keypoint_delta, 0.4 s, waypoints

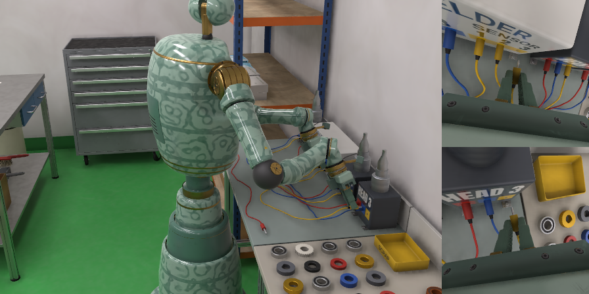R 439 821 1422, 40 86 -31, 13 -39 -91, 12. L 398 819 1736, 40 89 -22, 13 -29 -95, 12. Base. Camera 908, 0 39 92, 100 0 0

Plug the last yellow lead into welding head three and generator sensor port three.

R501500499502496491499505513 L503502499498502508502495485 B500500500
